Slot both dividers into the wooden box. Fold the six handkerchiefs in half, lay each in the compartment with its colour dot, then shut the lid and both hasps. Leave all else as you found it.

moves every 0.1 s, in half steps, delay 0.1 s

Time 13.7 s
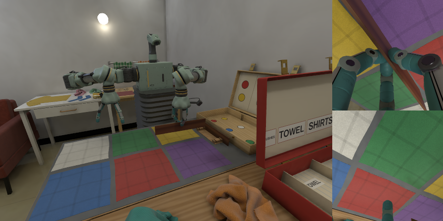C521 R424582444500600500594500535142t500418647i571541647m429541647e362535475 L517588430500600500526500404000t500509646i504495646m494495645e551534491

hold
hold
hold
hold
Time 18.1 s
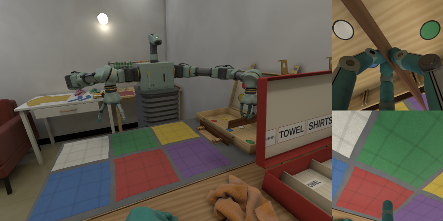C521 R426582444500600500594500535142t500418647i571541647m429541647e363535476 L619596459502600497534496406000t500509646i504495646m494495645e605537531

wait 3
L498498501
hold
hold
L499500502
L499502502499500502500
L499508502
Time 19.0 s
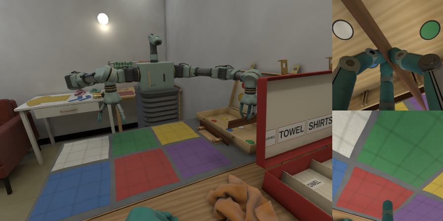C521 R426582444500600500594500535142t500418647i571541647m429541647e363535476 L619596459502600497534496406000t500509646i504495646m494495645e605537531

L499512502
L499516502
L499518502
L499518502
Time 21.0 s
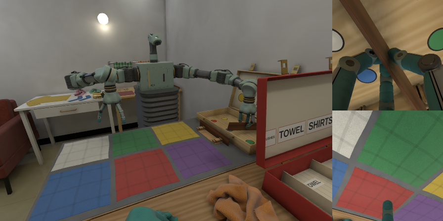C521 R425582444500600500594500535142t500418647i571541647m429541647e364535475 L618609458502600496534495406000t500508646i504494645m495494645e604545530

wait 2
L501516504
L501514504
L499508504
L499504504
L499498504
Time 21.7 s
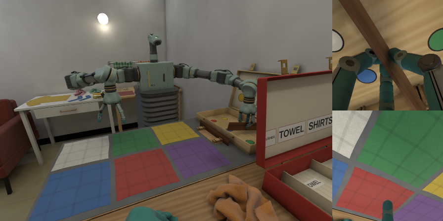C521 R425582444500600500594500535142t500418647i571541647m429541647e364535475 L618609458502600496534496406000t500508646i504494645m495494645e604545530

L497494503501500498500
L497488503501500496500
L497486503502500494500
L501482504502500494500
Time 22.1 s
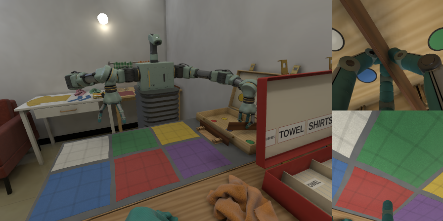C521 R426582444500600500594500535142t500418647i571541647m429541647e363535475 L618608458503600497534496406000t500508646i504495645m495495645e604544530

L501484504502500492500
L501484504502500492500
L501486502502500492500
L501486502504500493500
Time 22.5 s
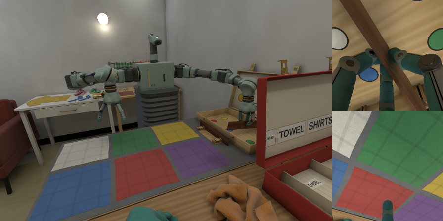C521 R426582444500600500594500535142t500418647i571541647m429541647e363535476 L619606458507600498534496406000t500508646i504495645m495495645e604542530

L501486502504500493500
L499486504505500491500e491502489
L499486504503500490500e493500488
L499488504502500492500
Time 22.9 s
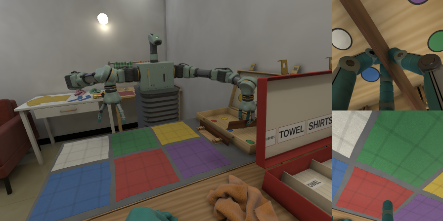C521 R426582444500600500594500535142t500418647i571541647m429541647e363535475 L619604459512599501533497406000t500508646i504495645m495495645e604541529

L501490502502500494500
L501490502502500494500
hold
hold
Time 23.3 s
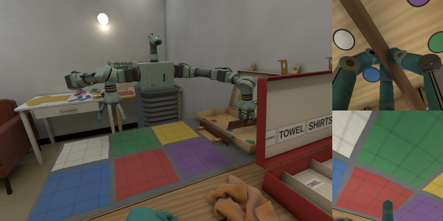C521 R426582444500600500594500535142t500418647i571541647m429541647e363535475 L619603459516599502533497406000t500508646i504495645m495495645e603540528

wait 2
L501496502
L503496503502500501500
hold
L501498502502500499500
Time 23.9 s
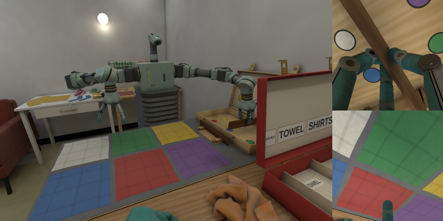C521 R426582444500600500594500535142t500418647i571541647m429541647e363535476 L620603459516599503533497406000t500508646i504495645m494495645e603540528

L499500502501500496500
hold
L499502504501500496500
L499502504501500496500
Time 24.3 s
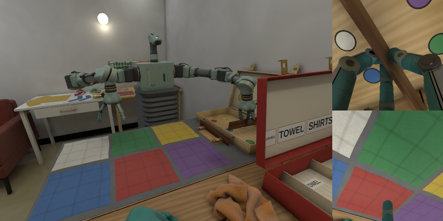C521 R426582444500600500594500535142t500418647i571541647m429541647e363535476 L620603459518598503533497406000t500508646i504495645m494495645e603540527

L499504504501500496500
L499504502501500496500
hold
hold
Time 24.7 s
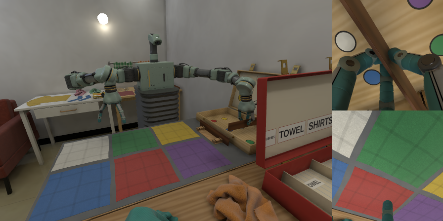C521 R425582444500600500594500535142t500418647i571541647m429541647e363535476 L620604459520598504533498406000t500508646i504495645m494495645e602540527

hold
L499498504
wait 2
L501500502
L501504502
L499510502
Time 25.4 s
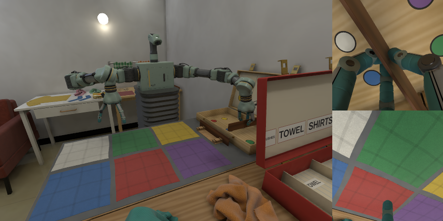C521 R425582444500600500594500535142t500418647i571541647m429541647e363535476 L619605459520598504533498406000t500508646i504495645m494495645e602540527

L499514504
L501518504
L501520504
L501520502
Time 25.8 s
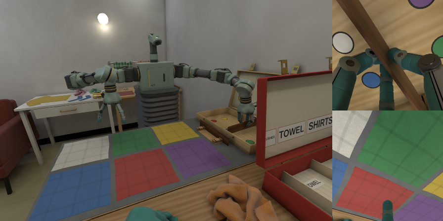C521 R425582444500600500594500535142t500418647i571541647m429541647e363535476 L619607459520598504533497406000t500508646i504495645m494495645e602542527

L501520502
L501522502
L499520502
L501520504
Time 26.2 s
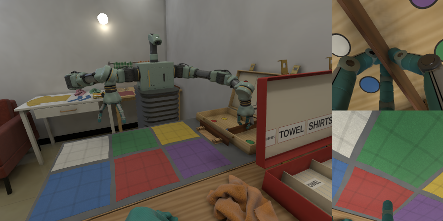C521 R425582444500600500594500535142t500418647i571541647m429541647e363535476 L619611459520598504533498406000t500508646i504495645m494495645e602544526

L501520504
L499518502
L499514502
L499510502501500498500
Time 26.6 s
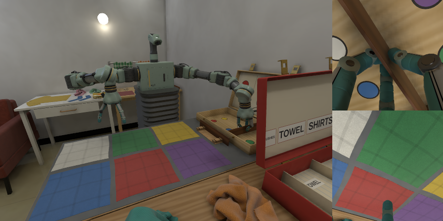C521 R426582444500600500594500535142t500418647i571541647m429541647e363535476 L619615459520598504533498406000t500509646i504495645m494495645e601547526

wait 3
L499498504t500482490i481513485m519513486
Lt500494497i493505496m507505496
Lt500501500i501500500m499500500
Lt500502500i502499500m498499500
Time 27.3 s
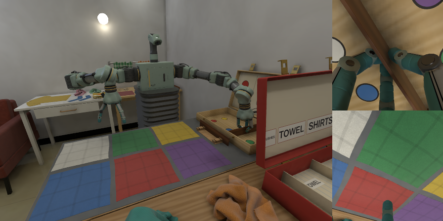C521 R426582444500600500594500535142t500418647i571541647m429541647e363535476 L619616459521598505533498406001t500510647i505494646m494494645e601547526

Lt500503499i502499499m498499499
Lt500503499i503498499m497498499
Lt500512499i512495500m489495500
Lt500513501i515494501m487494502
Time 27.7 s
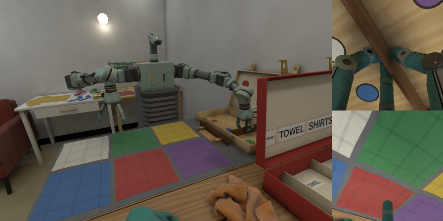C521 R426582444500600500594500535142t500418647i571541647m429541647e363535476 L619616459521598505533498406008t500514646i508492645m491493645e601547526

hold
Lm494497501
hold
Lm498500500
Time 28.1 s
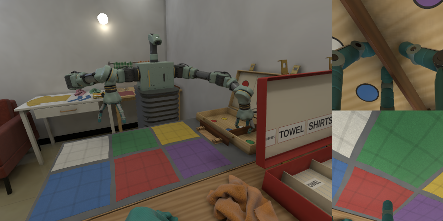C521 R426582444500600500594500535142t500418647i571541647m429541647e363535476 L619616459521598505533498406033t500525647i521487646m479487646e601547526

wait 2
L499488502
L499476502
L499456502
L499442504499500502500
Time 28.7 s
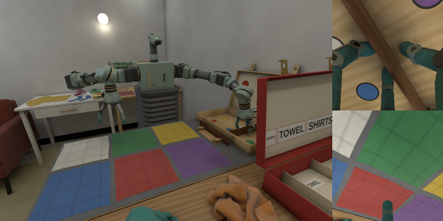C521 R426582444500600500594500535142t500418647i571541647m429541647e363535476 L619614459521598505533498406035t500526647i522487647m478487646e601545526

L495432503498506506500
L486430504500510513500
L470438503500520519500
L453450504502526521500
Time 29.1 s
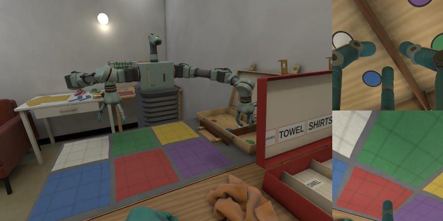C521 R426582444500600500594500535142t500418647i571541647m429541647e363535476 L619605459518598504531498405035t500526647i522487647m478487646e602540527

L444470504501534517500
L444484504501538511500
L448496505500540506500
L450498506501542504500
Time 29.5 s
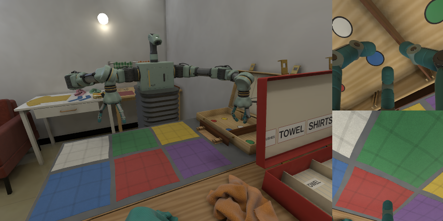C521 R425582444500600500594500535142t500418647i571541647m429541647e363535476 L609598459508600502510501401035t500526647i522487647m478487646e604537529

L453498504501542504500
L453498504501542502500
L455498505501542502500
L455498505501542502500
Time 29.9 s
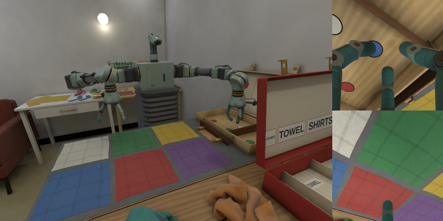C521 R426582444500600500594500535142t500418647i571541647m429541647e363535475 L602599459507600501488502401035t500526647i522487647m478487646e604536529

L455498505501542504500
L455498505501542504500
L456498505501542504500
L457496504501544502500
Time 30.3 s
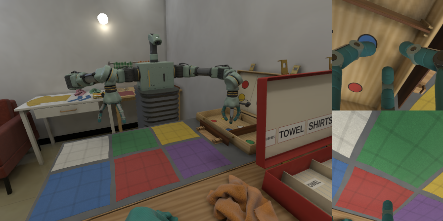C521 R425582444500600500594500535142t500418647i571541647m429541647e363535476 L594599460505600500463502407035t500526647i522487647m478487646e604536529

L457498504501544504500
L457498504501542504500
L456498505501542504500
L456498505499542502500
